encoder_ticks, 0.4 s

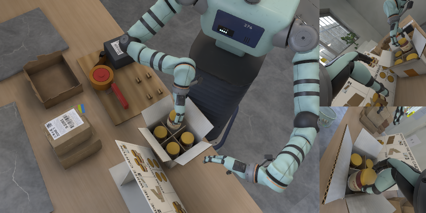R joints 51 37 -48 124 66 -113 82, 447 -68 153, 6 -13 -99, 89 45 -1, 45, tips 14 11 105, 18 69 105, 3 68 105. L joints 60 40 -22 65 135 -94 -36, 595 151 237, 4 -42 -91, -10 90 -42, 81, tips 13 10 103, 18 -89 104, 3 -89 105. Torso joints 238. Base. Camera 1031 52 1282, -46 -15 -88, -45 89 8
2631,2470,1497,3460,2800,766,2978,45,14,11,105,18,69,105,3,68,105,2729,2499,1801,2787,3578,979,1638,81,13,10,103,18,-89,104,3,-89,105,238,0,0,2048

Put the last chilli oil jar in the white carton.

2566,2459,1453,3414,2663,880,2913,31,16,46,95,17,46,100,4,55,102,2729,2499,1801,2787,3578,979,1638,81,13,10,103,18,-89,104,3,-89,105,238,0,0,2048
